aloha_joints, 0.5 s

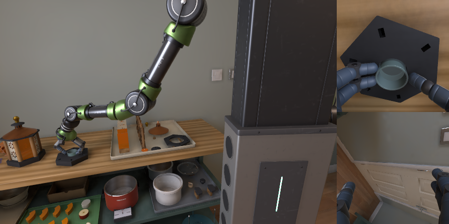R joints 6 -15 138 0 -105 0, 476 -258 247, 84 -8 -54, 53 -5 84, 126, tips 0 -75 146, 12 74 147, -12 74 147. L joints 74 25 60 -11 -46 -151, 248 802 28, 12 0 -99, -9 100 -1, 45, tips 0 31 129, 12 -31 131, -12 -31 131. Torso joints 751. Base. Camera -594 288 487, 96 1 -29, 0 -100 -3
[1.291, 0.437, 1.042, -0.198, -0.805, -2.639, 0.36, 0.000, 0.031, 0.129, 0.012, -0.031, 0.131, -0.012, -0.031, 0.131, 0.097, -0.265, 2.411, 0.001, -1.838, 0.003, 1.00, 0.000, -0.075, 0.146, 0.012, 0.074, 0.147, -0.012, 0.074, 0.147, 0.751, 0.000, 0.000, 0.000]

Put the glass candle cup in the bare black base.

[1.293, 0.429, 1.096, -0.187, -0.851, -2.654, 0.42, 0.000, 0.037, 0.133, 0.012, -0.034, 0.133, -0.012, -0.034, 0.133, 0.097, -0.264, 2.411, 0.002, -1.838, 0.002, 1.00, 0.000, -0.075, 0.146, 0.012, 0.074, 0.147, -0.012, 0.074, 0.147, 0.751, 0.000, 0.000, 0.000]
